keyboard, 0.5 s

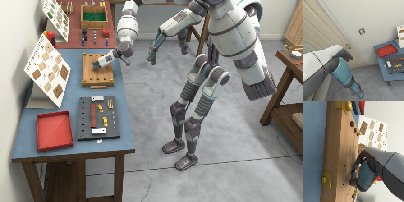R -278 1056 1616, -59 61 53, -67 0 -75, 1, tips 24 41 133, 28 71 136, 9 54 90. L 112 491 859, 0 100 0, 86 0 51, 119, tips 21 14 152, 30 -130 154, 6 -130 154. Base. Camera 1906, 6 64 77, 99 -10 0

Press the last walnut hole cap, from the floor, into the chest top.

R> r11 x1 thumb 0 2 -1 index 0 -1 0 middle 0 1 -6
